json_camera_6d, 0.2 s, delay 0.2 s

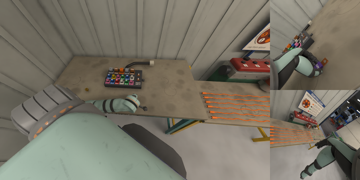R 591 154 126, 2 56 83, 87 -42 27, 81, tips 13 -10 103, 18 89 104, 3 90 105. L 0 90 646, 2 57 82, -5 82 -56, 17, tips 13 -22 105, 17 -52 105, 3 -52 105. Base. Camera 598, -2 -56 -83
{"right": {"position": [0.591, 0.154, 0.126], "rotation": [-0.499, -0.713, 0.492, 0.866, -0.422, 0.267], "gripper": 0.081, "thumb": [0.013, -0.010, 0.103], "index": [0.018, 0.089, 0.104], "middle": [0.003, 0.090, 0.105]}, "left": {"position": [0.000, 0.090, 0.646], "rotation": [0.999, 0.032, -0.043, -0.051, 0.824, -0.564], "gripper": 0.017, "thumb": [0.013, -0.022, 0.105], "index": [0.017, -0.052, 0.105], "middle": [0.003, -0.052, 0.105]}, "base": [0.000, 0.000, 0.000]}

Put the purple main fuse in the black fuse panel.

{"right": {"position": [0.591, 0.154, 0.126], "rotation": [-0.499, -0.713, 0.493, 0.866, -0.422, 0.267], "gripper": 0.081, "thumb": [0.013, -0.010, 0.103], "index": [0.018, 0.089, 0.104], "middle": [0.003, 0.090, 0.105]}, "left": {"position": [0.000, 0.068, 0.617], "rotation": [0.994, 0.078, -0.073, -0.106, 0.821, -0.561], "gripper": 0.000, "thumb": [0.014, -0.038, 0.101], "index": [0.017, -0.045, 0.103], "middle": [0.003, -0.045, 0.104]}, "base": [0.000, 0.000, 0.000]}
